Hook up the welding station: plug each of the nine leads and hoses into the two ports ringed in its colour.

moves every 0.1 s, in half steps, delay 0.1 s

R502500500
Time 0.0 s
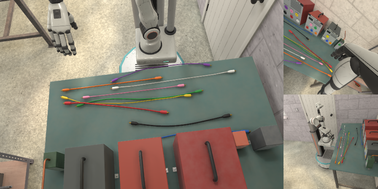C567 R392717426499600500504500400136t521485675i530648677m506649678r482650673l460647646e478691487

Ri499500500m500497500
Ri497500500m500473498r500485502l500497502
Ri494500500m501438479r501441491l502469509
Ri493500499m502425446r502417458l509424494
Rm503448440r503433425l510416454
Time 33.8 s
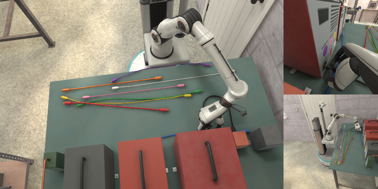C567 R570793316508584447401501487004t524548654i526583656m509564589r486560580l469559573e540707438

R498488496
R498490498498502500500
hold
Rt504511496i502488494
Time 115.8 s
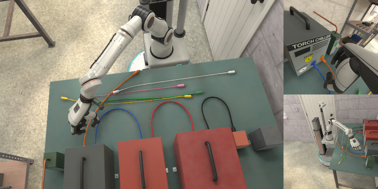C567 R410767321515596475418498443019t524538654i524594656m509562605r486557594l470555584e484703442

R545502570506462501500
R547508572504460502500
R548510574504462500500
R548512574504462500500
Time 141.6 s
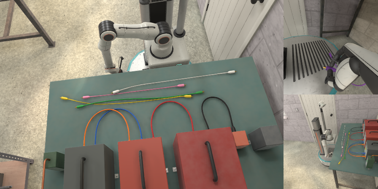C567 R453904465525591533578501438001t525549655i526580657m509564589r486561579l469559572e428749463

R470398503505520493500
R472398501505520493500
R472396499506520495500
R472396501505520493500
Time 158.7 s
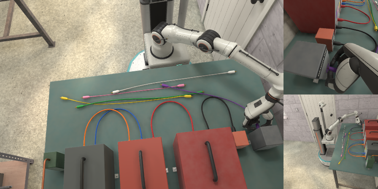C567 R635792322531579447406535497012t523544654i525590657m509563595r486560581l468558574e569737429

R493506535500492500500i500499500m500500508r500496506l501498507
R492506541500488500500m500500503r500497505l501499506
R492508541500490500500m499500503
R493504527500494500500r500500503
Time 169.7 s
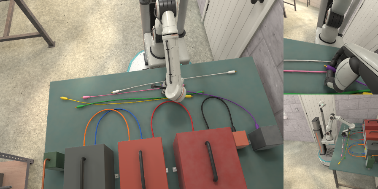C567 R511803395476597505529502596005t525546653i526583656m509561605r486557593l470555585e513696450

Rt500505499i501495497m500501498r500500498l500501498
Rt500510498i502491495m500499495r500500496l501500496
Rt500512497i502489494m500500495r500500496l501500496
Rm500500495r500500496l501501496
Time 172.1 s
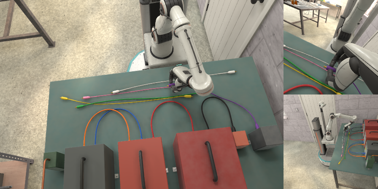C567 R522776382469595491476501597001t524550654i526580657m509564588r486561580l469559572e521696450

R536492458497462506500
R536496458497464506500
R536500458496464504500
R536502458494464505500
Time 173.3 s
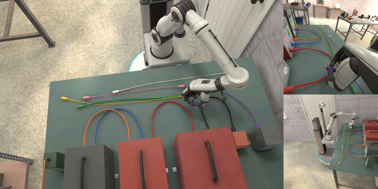C567 R546775352477589461414500551001t524550654i526580657m509564588r486561580l469559572e533700447

R536498456492462501500
R536496456492462499500
R538494454492464499500
R537490450492464499500
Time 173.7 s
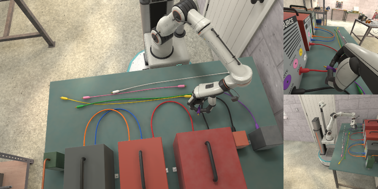C567 R555775342488587453403500525001t524550654i526580657m509564588r486561580l469559572e535700448

R533496446492466499500
R525508445494472499500
R515520452496482498500
R507520465496490498500
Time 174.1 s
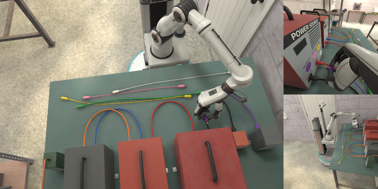C567 R564776329500585448400500500001t524550654i526580657m509564588r486561580l469559572e536702446

R500514478498494498500
hold
hold
R498498502498500498500
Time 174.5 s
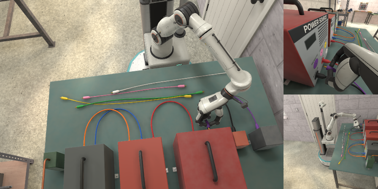C567 R565779324502585447400500497001t524550654i526580657m509564588r486561580l469559572e537703444

hold
hold
R497496494496500498500
R500494484490500499500
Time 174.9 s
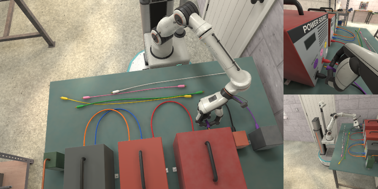C567 R565779324502585447400501496001t524550654i526580657m509564588r486561580l469559572e537703444

R502494476488500499500
R501494474488500499500
R500494478492500501500
R500496484496500500500
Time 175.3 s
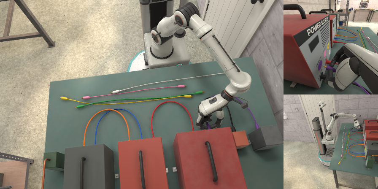C567 R566778319503580440400501497001t524550654i526580657m509564588r486561580l469559572e537704443

R499496490
R499498494
R500498496
R498498496
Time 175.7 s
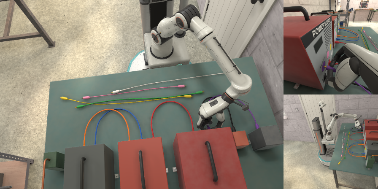C567 R566777316502579439400501497001t524550654i526580657m509564588r486561580l469559572e538705441

R498498496
R498498496
hold
R498496498
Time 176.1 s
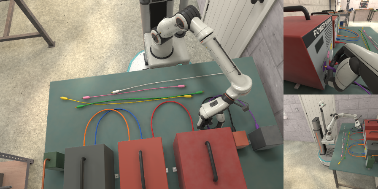C567 R566778315502579439400501497001t524550654i526580657m509564588r486561580l469559572e539705441

hold
hold
R500494498
R500492498
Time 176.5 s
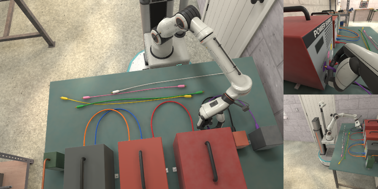C567 R566777315502579439400501497001t524550654i526580657m509564588r486561580l469559572e539705441

R500488496i502488493
R500484496
R499482494
R499480494
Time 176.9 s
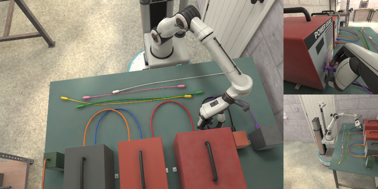C567 R566776315502579439400501497001t523550654i526580657m509564588r486561580l469559572e539705441

hold
hold
hold
R497494506
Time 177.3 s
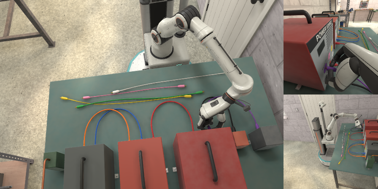C567 R566775315502580439400501497001t523550654i526580657m509564588r486561580l469559572e539705440

R496496517
R495496529
R493494535
R493496535
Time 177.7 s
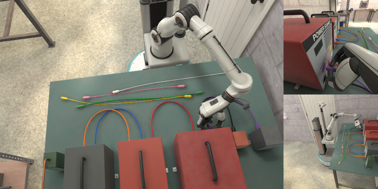C567 R566775317502579439400501497001t524550654i526580657m509564588r486561580l469559572e537704443

R495502529
R496500519t503512495i502488494
hold
hold
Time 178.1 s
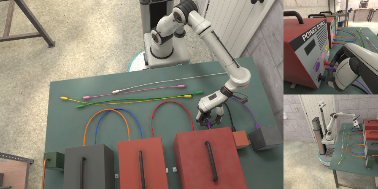C567 R565775323503579439400501496001t524549654i526580657m509564588r486561580l469559572e535701447

hold
R499502490508498501500
R500504478514498501500
R499506470512498501500
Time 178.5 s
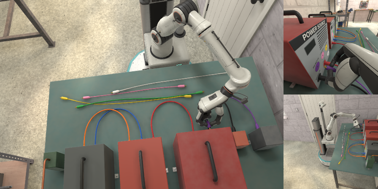C567 R565775323503580441400500496001t524549654i526580657m509564588r486561580l469559572e536702446

R499502472508498499500
R500498484
R499496492
R500496496
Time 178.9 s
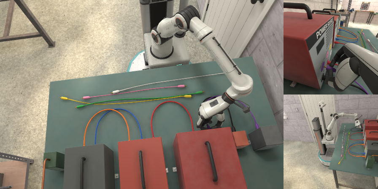C567 R566776317503585447400501495001t524549654i526580657m509564588r486561580l469559572e538705440

R498498496
R498498496
R498498496
hold
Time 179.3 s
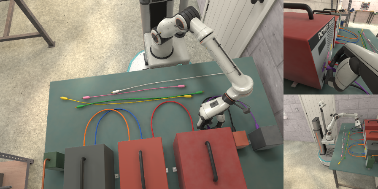C567 R566776316503584446400501495001t524549654i526580657m509564588r486561580l469559572e538706439

hold
R500494498
R502488498
R502486496
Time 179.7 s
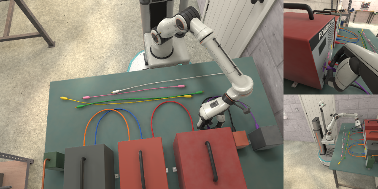C567 R566776316503584446400501495001t524549654i526580657m509564588r486561580l469559572e538706439

R502486496
R500490496
R500492496
hold
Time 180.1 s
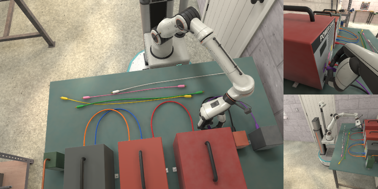C567 R566775315503585447400501495001t523550654i526580657m509564588r486561580l469559572e539706439

hold
hold
R501494492t504515493i503487493m500500501
R501494488t504517492i503484492
R501494488i503484491
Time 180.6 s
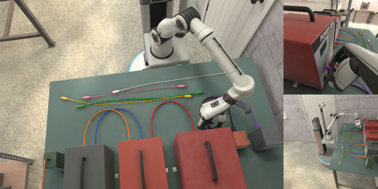C567 R566774315503584447400501495001t524550655i526580657m509564589r486561580l469559572e539706439

R503492486t504517491
R502494484
R502494484
R503494486t504517492i504483490
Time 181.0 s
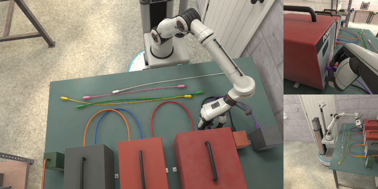C567 R566774314503585447400501496001t523550654i526580657m509564589r486561580l469559572e539707437

hold
hold
R501494494
R502494496
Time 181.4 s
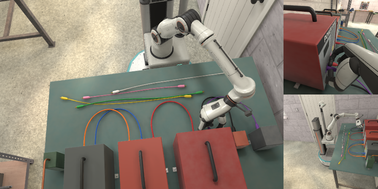C567 R566775313503585447400501497000t523550654i533580658m509564589r486561580l469559572e540708437

R500494500
R498494504
hold
hold
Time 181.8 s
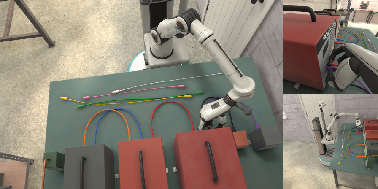C567 R566775314503584446400501496000t523550655i534580658m509564589r486561580l469559572e539707438

Rt502514493i495484490
R498492502t501505498i497493497
Rt501499500i501500500
Rt501498500i503501500
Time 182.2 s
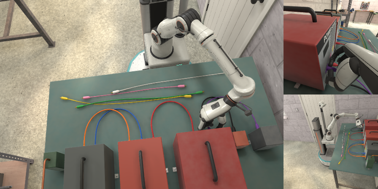C567 R566774313503584446400501496001t522550655i531580658m509564589r486561580l469559572e539707438

Rt501498500i502502500
Rt500497500i502503500
Rt501494500i498509500m500498506r500500504l500499502
Ri494509499m500497510r500496508l501497507
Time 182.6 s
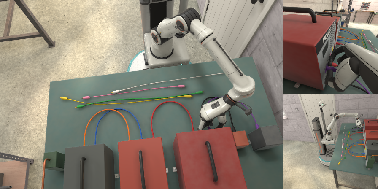C567 R566774314503584446400501495004t524548655i535582658m509564589r486561580l469559572e539707438

Ri492506499m500498511r500498505l501498505
Rt500499500i495502499m500500508r500497506l501498508
Ri497500499m500501505r500497505
R497490506t500498500i498503500m500500503r500498505l501499505
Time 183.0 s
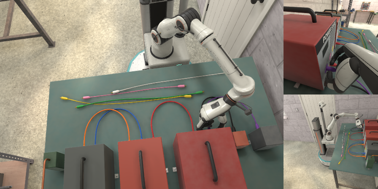C567 R566774314503584446400501495012t524543655i527590657m509561602r486558587l469556579e539707438

R492472517500502500500t500496500i498504500r500500503
R475462527500508500500m500500501r500501502
R443470532502514500500r500501502
R417484532502518500500
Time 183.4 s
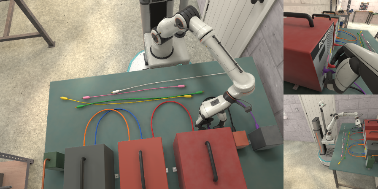C567 R564769317502584446400500497017t524539655i524594657m509562605r486556593l470555584e537705441

R402498530502522500500
R397504530502524502500
R394508529504524502500
R394508529502526500500
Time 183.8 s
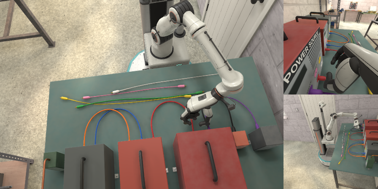C567 R544768323494585447401501512018t524538655i524594657m509562605r486557594l470555584e530700446

R394508529502526500500
R394508529504526502500
R392508529504526502500
R394510529502526500500
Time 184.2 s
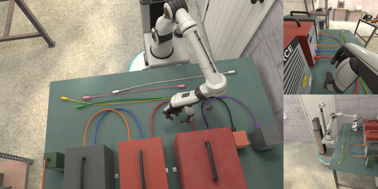C567 R521770329485586451405501530018t524538655i524594657m509562605r486557594l470555584e523698448

R394508529502526500500
R396508528504526502500
R396508528504526502500
R394508529502526500500
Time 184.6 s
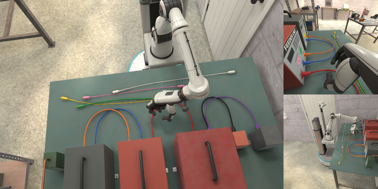C567 R495773336477587457413501549018t524538655i524594657m509562605r486557594l470555584e517696450

R394506529502526500500
R396508526502526500500
R396510526502526500500
R396508526502526500500
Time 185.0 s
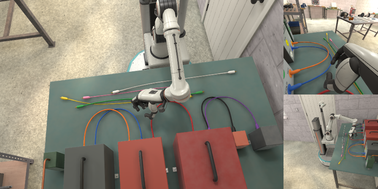C567 R475774342471588462422501562018t524538655i524594657m509562605r486557594l470555584e513696449

R396508528502526500500
R396508528502526502500
R396508528502526502500
R396508526502526500500
